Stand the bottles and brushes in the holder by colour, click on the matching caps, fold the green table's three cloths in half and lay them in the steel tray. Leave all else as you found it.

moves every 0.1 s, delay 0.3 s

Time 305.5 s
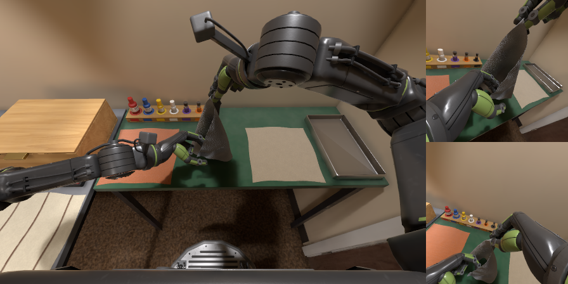C552 R501566337459590513510490599000t514538626i524550626m507550626r490542556l478542551e590553309 L494604321581558491489501401033t515477624i524429626m506430626r490460566l479461560e380578274 E500552

hold
hold
hold
hold
hold
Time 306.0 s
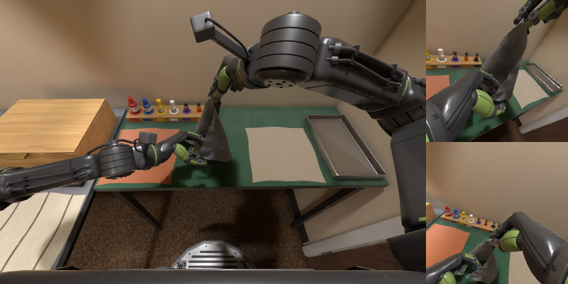C552 R501566337459590513510490599000t514538626i524550626m507550626r490542556l478542551e590553309 L494604321581558491489501401033t515477624i524429626m506430626r490460566l479461560e380578274 E500552

hold
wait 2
L500499501t500495500i500506500m500506500
L499499502
Li500506500m500506500
Lt500496500i500506500m500506500
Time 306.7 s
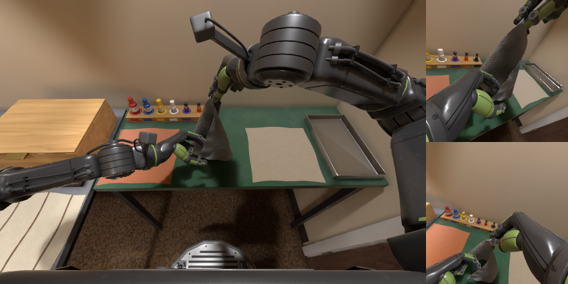C552 R501566337459590513510490599000t514538626i524550626m507550626r490542556l478542551e590553309 L494604321581558491489501401033t515477624i524429626m506430626r490460566l479461560e380578274 E500552

Lt500496500i500506500m500506500
Li500506499m500506499
Lt500496500i500506499m500506499
Lt500496500i500505500m500505500
Lt500496500i500504500m500504500
